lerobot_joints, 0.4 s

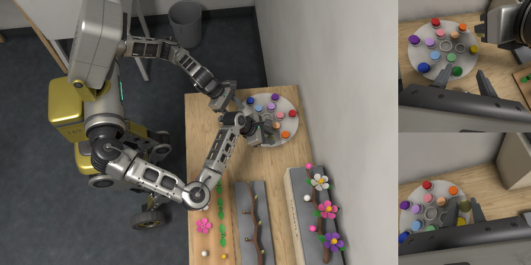R joints 67 35 -74 94 -147 76 67, 600 -169 880, 66 -9 -75, -14 -99 0, 29. L joints 52 16 -59 103 -145 77 30, 502 -47 896, 52 -41 -75, -62 -78 0, 58. Torso joints 367. Base. Camera 327 -695 2066, 1 46 -89, 98 -18 -8
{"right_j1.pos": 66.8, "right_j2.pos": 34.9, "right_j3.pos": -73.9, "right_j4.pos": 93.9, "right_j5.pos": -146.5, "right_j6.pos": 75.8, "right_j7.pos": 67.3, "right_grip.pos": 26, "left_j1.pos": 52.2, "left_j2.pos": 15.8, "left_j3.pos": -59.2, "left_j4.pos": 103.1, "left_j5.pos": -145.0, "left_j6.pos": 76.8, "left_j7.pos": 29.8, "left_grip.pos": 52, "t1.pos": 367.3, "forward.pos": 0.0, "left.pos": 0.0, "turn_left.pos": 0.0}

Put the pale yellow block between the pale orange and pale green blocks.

{"right_j1.pos": 67.2, "right_j2.pos": 31.2, "right_j3.pos": -76.2, "right_j4.pos": 93.0, "right_j5.pos": -144.1, "right_j6.pos": 68.6, "right_j7.pos": 59.4, "right_grip.pos": 22, "left_j1.pos": 46.7, "left_j2.pos": 21.1, "left_j3.pos": -60.9, "left_j4.pos": 116.1, "left_j5.pos": -148.8, "left_j6.pos": 80.5, "left_j7.pos": 35.5, "left_grip.pos": 52, "t1.pos": 367.9, "forward.pos": -0.2, "left.pos": 0.0, "turn_left.pos": 0.0}
